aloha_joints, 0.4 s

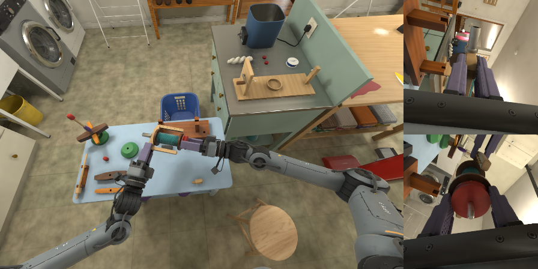R joints 29 48 -66 110 0 12 98, 467 -7 991, 42 91 -3, -53 27 81, 54. L joints 31 55 -90 118 54 -12 -50, 483 138 987, 91 -42 1, 0 4 100, 17. Torso joints 694. Base. Camera 220 -14 1566, 42 -10 -90, -22 -97 0
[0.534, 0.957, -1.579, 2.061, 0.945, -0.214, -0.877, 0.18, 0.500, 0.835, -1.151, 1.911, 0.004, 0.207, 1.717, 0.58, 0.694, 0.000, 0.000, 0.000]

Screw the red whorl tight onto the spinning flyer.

[0.533, 0.956, -1.578, 2.059, 0.947, -0.212, -0.883, 0.00, 0.402, 0.799, -1.011, 1.911, -0.096, 0.202, 2.524, 0.52, 0.694, 0.000, 0.000, 0.000]
